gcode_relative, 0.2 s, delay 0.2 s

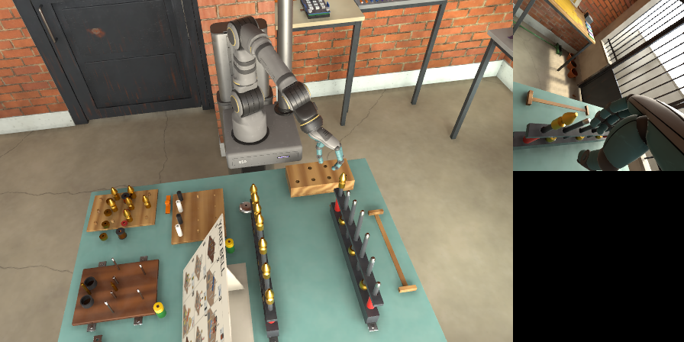R 454 199 258, 17 -3 -98, 68 72 10, 33, tips 12 17 104, 20 62 105, 5 62 106. Base. Camera 1213 -54 1070, -68 4 -73, 11 99 -5

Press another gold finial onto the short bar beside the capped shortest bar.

G91 G1 X-8.6 Y-46.4 Z-1.3 A0.1 B-0.2 C-4.2 S32.8
